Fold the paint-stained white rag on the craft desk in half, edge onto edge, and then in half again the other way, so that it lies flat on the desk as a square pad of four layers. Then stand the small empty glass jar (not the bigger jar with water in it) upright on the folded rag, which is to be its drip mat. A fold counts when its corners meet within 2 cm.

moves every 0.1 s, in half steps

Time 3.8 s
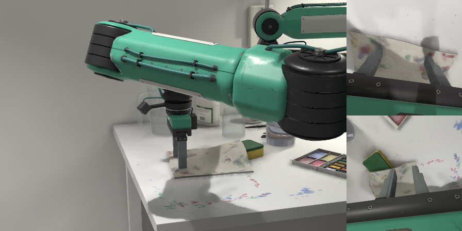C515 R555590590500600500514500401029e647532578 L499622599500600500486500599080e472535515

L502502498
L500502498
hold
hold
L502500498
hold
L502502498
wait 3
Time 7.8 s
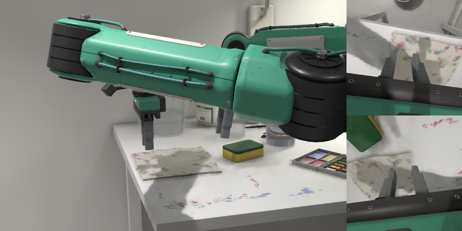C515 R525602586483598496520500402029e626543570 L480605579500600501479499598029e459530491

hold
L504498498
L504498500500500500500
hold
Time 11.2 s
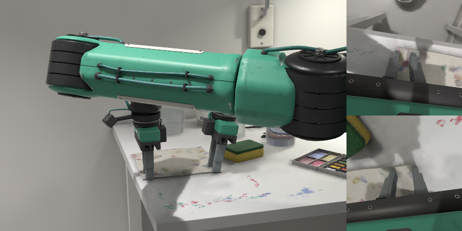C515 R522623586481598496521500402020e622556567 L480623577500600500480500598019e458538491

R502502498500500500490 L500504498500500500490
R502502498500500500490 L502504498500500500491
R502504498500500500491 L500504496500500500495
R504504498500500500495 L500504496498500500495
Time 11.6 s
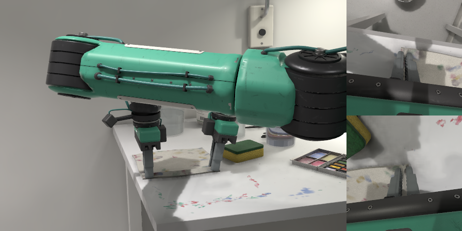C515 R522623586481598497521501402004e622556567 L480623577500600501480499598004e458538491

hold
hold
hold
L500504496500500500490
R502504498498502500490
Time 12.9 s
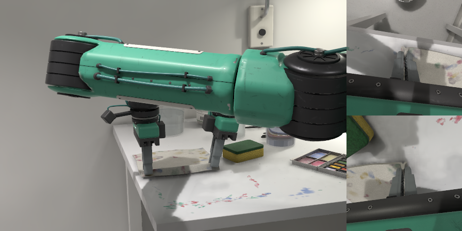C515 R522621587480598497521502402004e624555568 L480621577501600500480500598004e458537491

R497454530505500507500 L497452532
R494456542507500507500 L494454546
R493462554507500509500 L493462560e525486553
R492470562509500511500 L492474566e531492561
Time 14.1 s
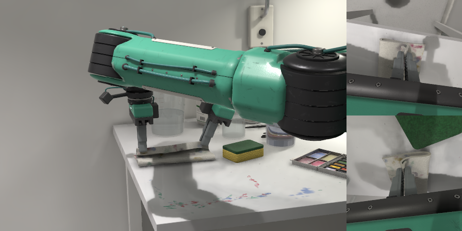C515 R517616615463592511520520404004e620556566 L475617608500600500480500598004e473539517

R504514502 L502514500
R502504498
R502498496502502500500
hold
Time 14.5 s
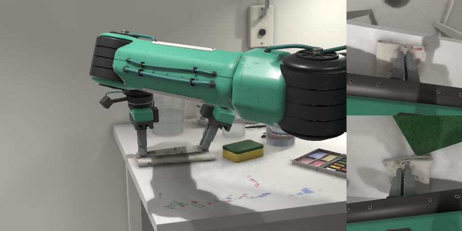C515 R517618615463592512519520404004e620557566 L475619608500600500480500598004e473540518

R504496498
R504496498500500502521 L502498498500500500521
hold
hold
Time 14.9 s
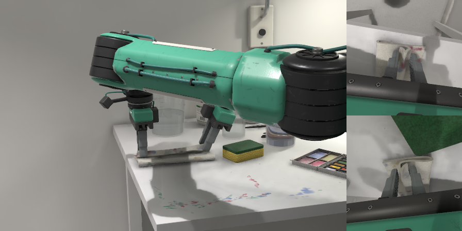C515 R517618616462592513519521404025e621557566 L475620608500600500480500598025e473540518

L502496498
R502496500 L502496500
R499494510 L499492514
R498490522 L497488530
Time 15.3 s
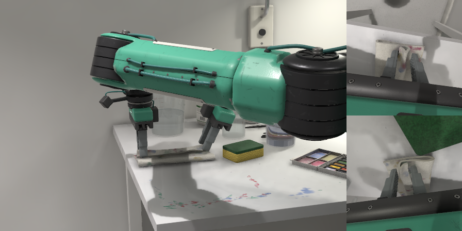C515 R517618617462592513519521404025e620557566 L474619609500600500480500598025e474541519

R495484532506500505500 L495478538
R497474534511500511500 L495466538500498500509
R499456528511500513500 L498442524500486500500
R502442518507500509515e507472509 L505426509500472500500e513468513
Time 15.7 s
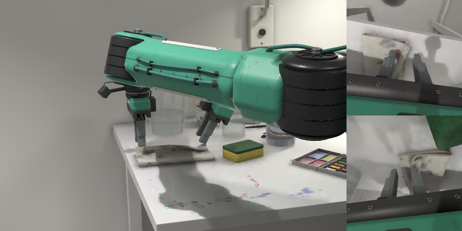C515 R516613624457589517517527405025e619556565 L473613617500600500476500597034e480540525

R503430506 L508432499500456502500
R512424499 L509452493500444502500
R537428495497500492500 L513470489500432500500
R565432494493498483500 L517476486498426500500
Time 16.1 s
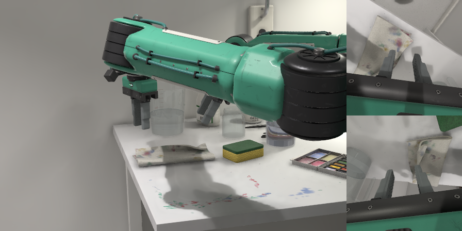C515 R518599624458589518518527405040e623547568 L475602616500600500441500581034e479534523

R591432490492498477500 L520478482498420500500e497482494
R610436488488498473500 L522480480498418502500e497480492
R624440485487498469500 L522484478500418502500e493482487
R628444485485496467500e557452519 L522488478500420500500e493488487
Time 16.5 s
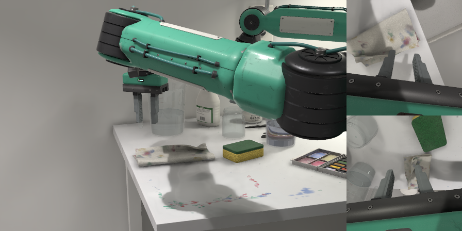C515 R539586622475596511523517404040e637537575 L479599613500600500407500536034e477529520

R624450485487496467500e551456513 L518490478500426500500e493490491
R614456486487498469500e543464510 L518490480498434500500e499490494
R591466488490498475500 L514492483498448500500
R567474492492498481500 L511492489500462500500
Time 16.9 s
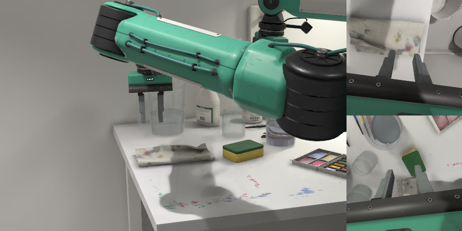C515 R561577620495600502527504404040e648529577 L482597609500600500401500489034e475526517

R539486493495500489500 L507496493500480500500
hold
hold
L502496498500500500500
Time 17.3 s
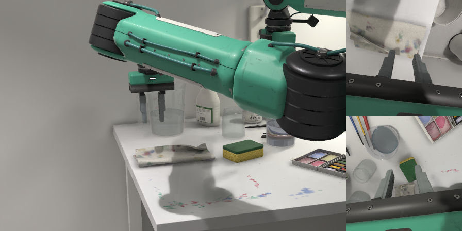C515 R566575620499600500527500404040e650528578 L482597608500600500402500480034e474526516

hold
hold
hold
R502500498 L504496498
hold
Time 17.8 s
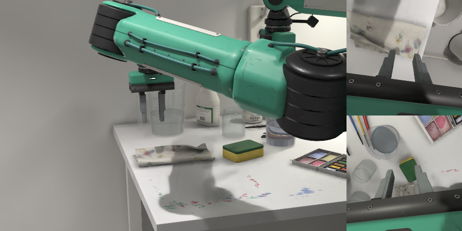C515 R566575620499600500527500404040e650528578 L483597608500600500402500480034e474526516

hold
R504498498
hold
L524504498500500500495
R502498498 L564514498
L603524495500500500495e520500524
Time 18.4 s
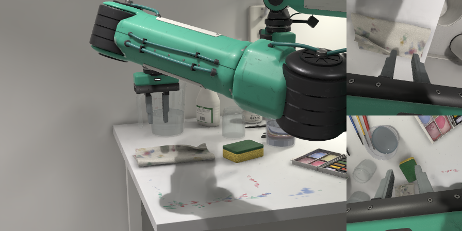C515 R566576620499600500527500404040e650528578 L488598608501600500402500480029e475526517

L623530495e527498531
L621532495500500502495
L603536495
L571542496500500500495
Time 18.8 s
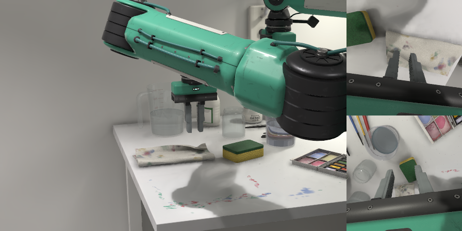C515 R566576620499600500527500404040e650528578 L512605608499600500402499480019e480526523

L534550501
L510554505e513528517
L501554508e514530519
L499540514e516526520
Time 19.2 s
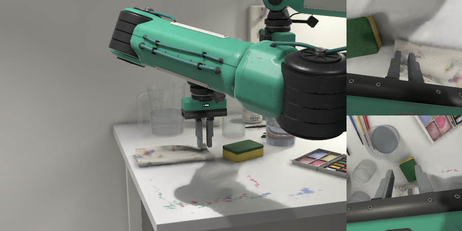C515 R566575620499600500527500404040e650528578 L516617609500600500402500480014e483531527

L496520522
L497502530502500500497
L497496536
L494490542
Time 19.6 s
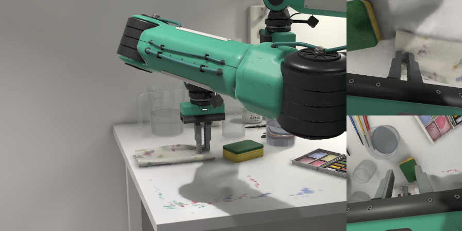C515 R566576620499600500527500404040e650528578 L515619615500600500402500480011e486535531

L492484543500500500500
L495474538
L498462524
L499446512502500500523e515476509
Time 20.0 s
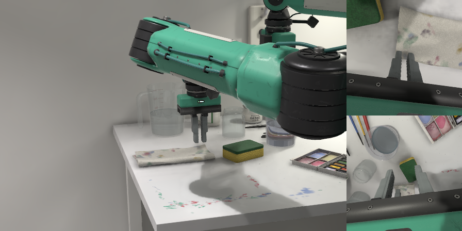C515 R566576620499600500527500404040e650528578 L513615623500600500402500480011e491535535

L500428502
L483428490
L452446474
L418462456
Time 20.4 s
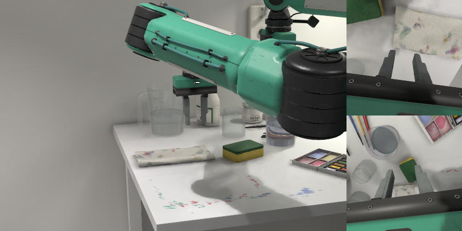C515 R566575620499600500527500404040e650528578 L509602621500600501402500480034e488528531

L391470444498500500500e443490445
L387474442e445494443
L404480449e456496450
L437488464
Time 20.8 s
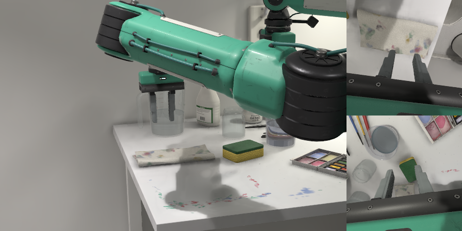C515 R566575620499600500527500404040e650528578 L487597610501600500402501480034e476526519

L471494483
hold
hold
L502496498
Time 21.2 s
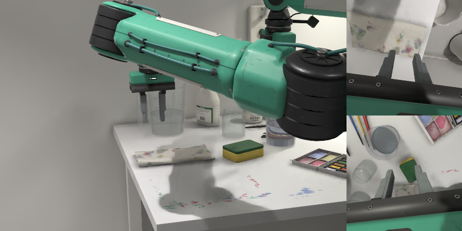C515 R566576620499600500527500404040e650528578 L483597608500600500402500480034e474526517

L496510498
L490538497
L486562497500502500500
L482570496
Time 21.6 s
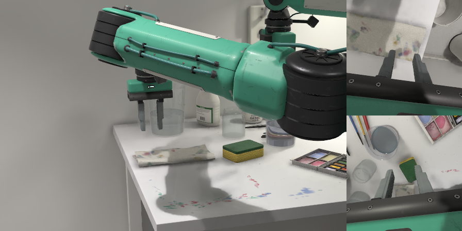C515 R566575620499600500527500404040e650528578 L481602608500600499402500480034e474530517

L482570494502502500500
L484568495
L486558495502502502500
L490546497
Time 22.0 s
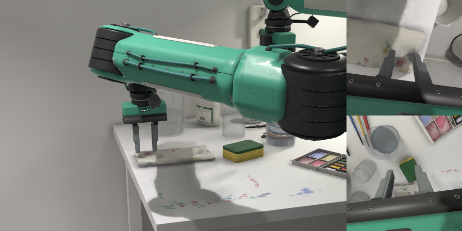C515 R566575620499600500527500404040e650528578 L477618607500600500402500482034e473538517

L494530497500502500500
L500516498
L500508498
hold
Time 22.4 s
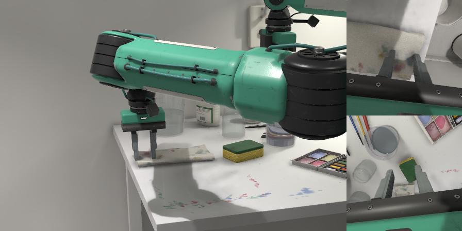C515 R566575620499600500527500404040e650528578 L476622607500600500401500483034e473540518

L500506498
hold
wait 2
L500506496500500502490
L500506496500500502490
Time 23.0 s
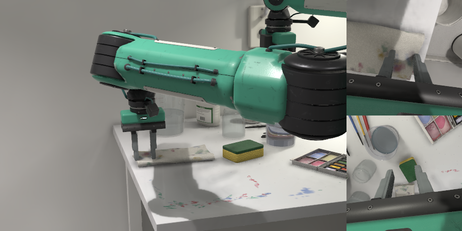C515 R566575620499600500527500404040e650528578 L476622607500600500401500483034e473540518

L500506496500500500490
L502506498500500500490
L502506496500500500491
L502506496498500500493
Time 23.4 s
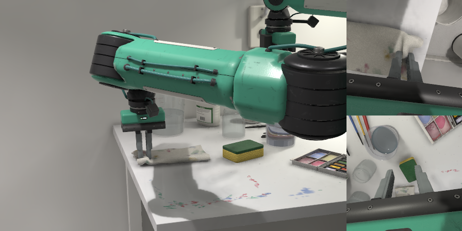C515 R566575620499600500527500404040e650528578 L476622607500600501401500483011e473540517

L500506496498500500495
L502506496500500502495
hold
hold
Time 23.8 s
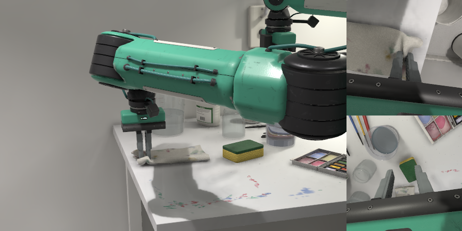C515 R566575620499600500527500404040e650528578 L476622607500600501401500483007e473540517

L504494496498500500500
L508480497496500498505
L516464499
L528452505
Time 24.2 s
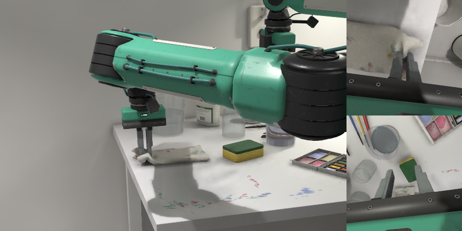C515 R566576620500600500527500404040e650528578 L477619607501600499401501483008e473539517

L544450506
L558454507e516476518
L565462510e520478520
L571474510e524488526
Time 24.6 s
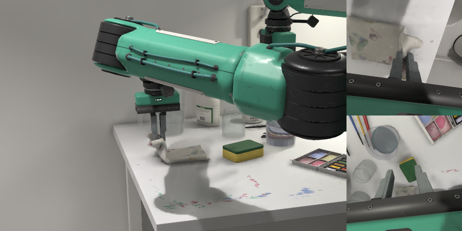C515 R566575620499600500527500404040e650528578 L488610609501600499401501483008e475534519

L569492510e526496528
L563506510
L550516506
L536524503
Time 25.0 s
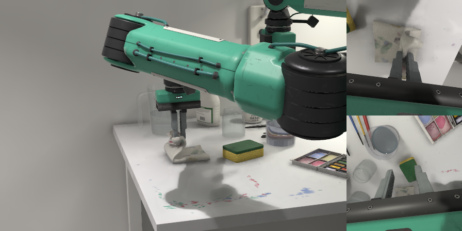C515 R566575620499600500527500404040e650528578 L500611612501600499401501483008e479533524

R502498498 L522526502
L512524501
L506514499
hold
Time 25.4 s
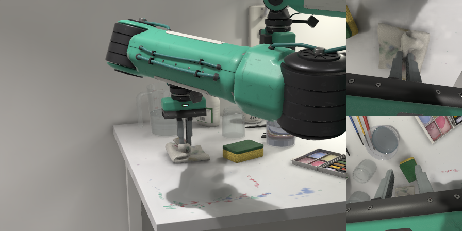C515 R566575620499600500527500404040e650528578 L503616612501600499401501483008e480536525

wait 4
L500498498
hold
hold
hold
L502498498500500502522
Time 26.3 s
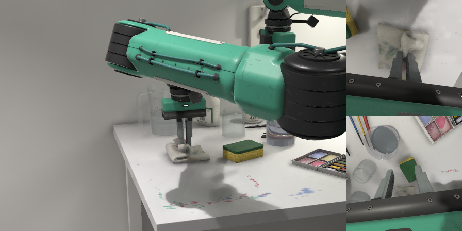C515 R566575620499600500527500404040e650528578 L503616612501600499401501483008e480536525

hold
hold
hold
L508496501
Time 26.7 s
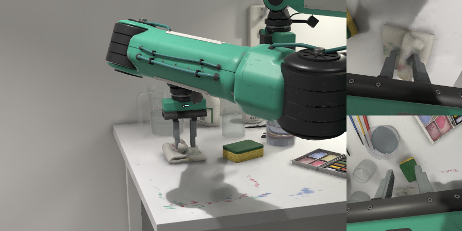C515 R566575620499600500527500404040e650528578 L503616612500600499401500483030e481536525

L522492502
L536486505
L542478506
L536464503e517484514
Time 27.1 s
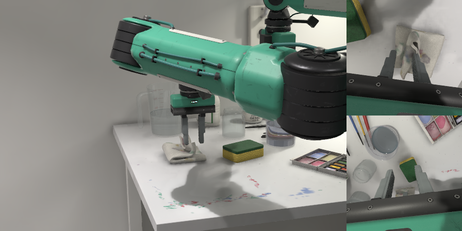C515 R566575620499600500527500404040e650528578 L509614613500600499401500483030e483535527

L526450496e510474505
L517438489e502468496
L512436483
L507448485
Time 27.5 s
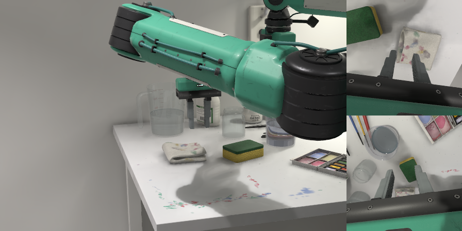C515 R566575620499600500527500404040e650528578 L513601611500600499401500483030e482528526

hold
L502494496
hold
hold
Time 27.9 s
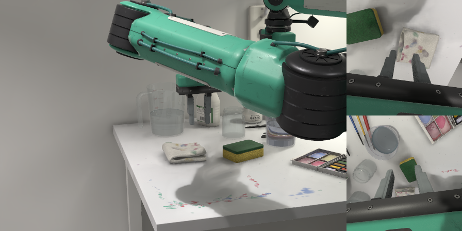C515 R566576620499600500527500404040e650528578 L513600611500600499401500483030e482527525

L495518484500500500495
L489540469
L485554463500498500497
L489554467
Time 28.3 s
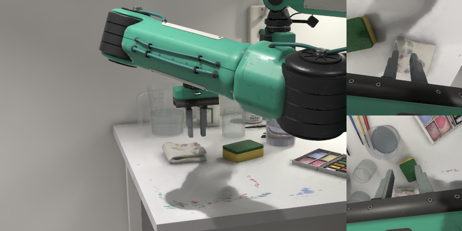C515 R566575620499600500527500404040e650528578 L510608605501600499402500482022e478530522

L494552479e494520497
L501548492
L502538498
L502530498
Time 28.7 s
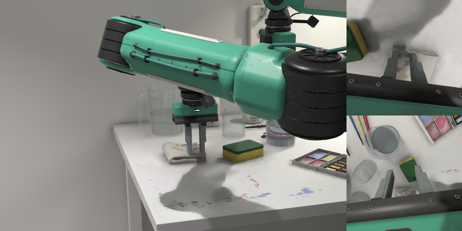C515 R566575620499600500527500404040e650528578 L510618604501600499402500482022e477534521

L502516498
hold
hold
hold
L502470498
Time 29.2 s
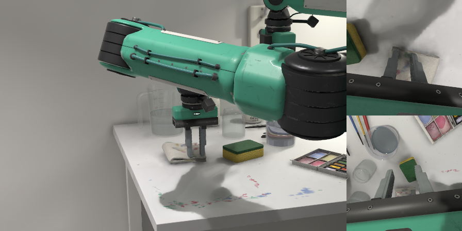C515 R566575620499600500527500404040e650528578 L510620604500600499402500482022e477535522

L502440500500500500540
L505422507502500500540e504468498
L514424517504500500540e513466507
L532426549510500503540
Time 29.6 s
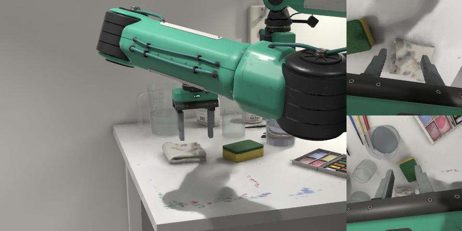C515 R566575620499600500527500404040e650528578 L510608605501600500402501482065e478529521

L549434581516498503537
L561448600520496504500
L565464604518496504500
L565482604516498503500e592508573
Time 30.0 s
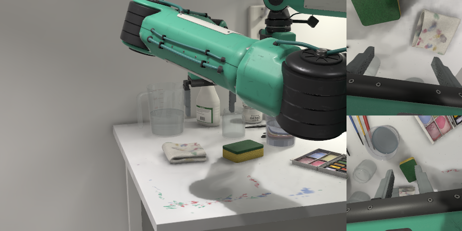C515 R566576620499600500527500404040e650528578 L522595625498599512402501480110e490526532

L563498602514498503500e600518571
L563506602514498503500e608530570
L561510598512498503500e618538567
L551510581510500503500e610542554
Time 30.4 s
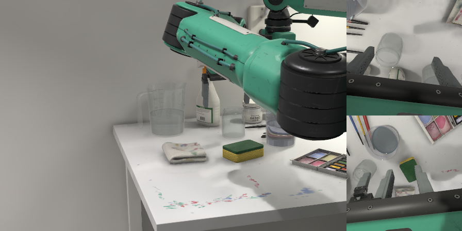C515 R566575620499600500527500404040e650528578 L534596646496598520402500479110e511530546

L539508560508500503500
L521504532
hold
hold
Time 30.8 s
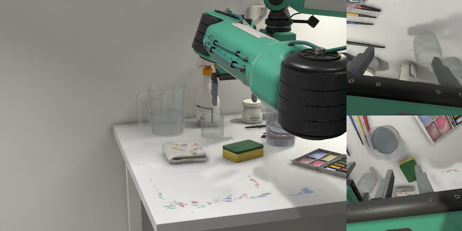C515 R566575620499600500527500404040e650528578 L540597655495597523402500479110e523535551

hold
hold
L470500493504492500500
L439504490508484501500
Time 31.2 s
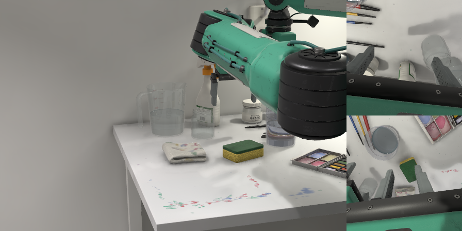C515 R566575620499600500527500404040e650528578 L538597654494597524403500477110e521535550

L415506488510478503500
L417508488510478503500e455500482
L432510492508484503500e471500487
L456514496506490503500e485512493
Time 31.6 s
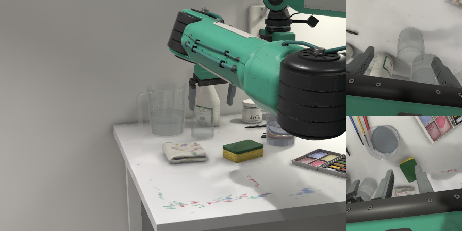C515 R566575620499600500527500404040e650528578 L521599653489595529407500464110e510533546

L478528504e507530507
L489538509e523538514
L497546514e535544517
L499548514500500500480e539546516
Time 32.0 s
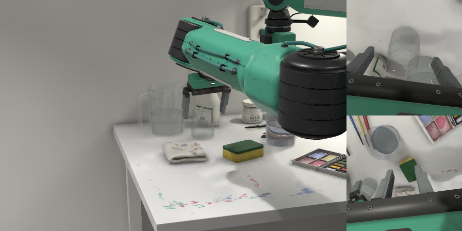C515 R566575620499600500527500404040e650528578 L517607655488595530407500462110e512539547

L497542512
L497530508
L500516502
L502504498502500500500
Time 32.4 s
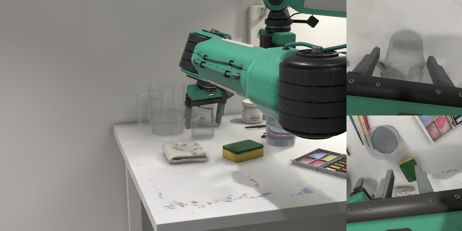C515 R566575620499600500527500404040e650528578 L517614657488595530408500462090e516545549

hold
hold
hold
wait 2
L503496494
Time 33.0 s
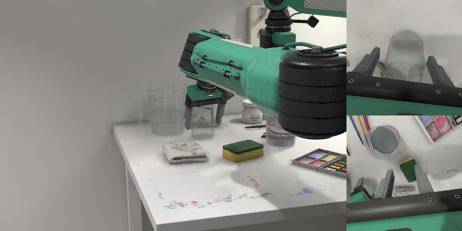C515 R566575620499600500527500404040e650528578 L517614657488594530408500462090e516545549

hold
hold
hold
L502498496500500500460
L502498496500500500460
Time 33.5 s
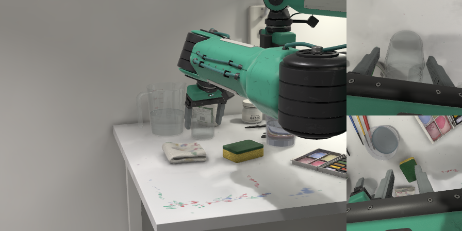C515 R566575620499600500527500404040e650528578 L517614657488594530408500462090e515545548

L502498496500500500460
L502496498500500500460
L502498496500500500490
L502494496500500500490
